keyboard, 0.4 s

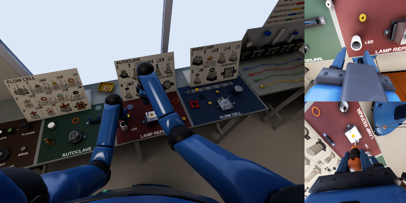R -31 663 469, 0 100 0, -13 0 -99, 31. L -187 798 405, -1 100 0, 99 1 -10, 56. Base. Camera 910, 0 82 57, 100 0 0

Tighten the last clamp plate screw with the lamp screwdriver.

R> f1 s2 q33 x31
